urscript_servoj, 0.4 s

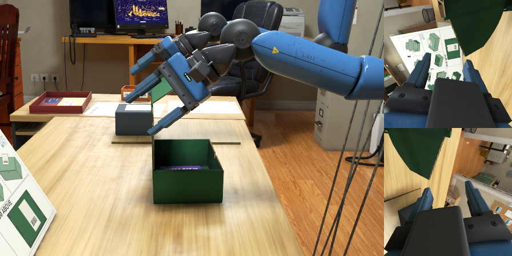R joints -5 -2 109 -3 -55 -105, 595 -181 211, 79 2 -61, 57 35 75, 64. L joints -5 -4 111 -6 -55 -103, 580 188 210, 79 1 -61, -58 33 -74, 64. Torso joints 791. Base. Camera 543 1072 421, -6 -96 -26, -100 5 2
servoj([-0.0883, -0.0325, 1.8980, -0.0610, -0.9542, -1.8345]) # right
rq_move(81) # right
servoj([-0.0930, -0.0728, 1.9418, -0.1038, -0.9652, -1.7908]) # left
rq_move(82) # left
set_torso([0.791])
set_base([0.000, 0.000, 0.0000])

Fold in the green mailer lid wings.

servoj([-0.1064, 0.0306, 1.7661, -0.0894, -0.8909, -1.8087]) # right
servoj([-0.1026, 0.0046, 1.7953, -0.1267, -0.8942, -1.7618]) # left
set_base([0.000, 0.000, -0.0004])
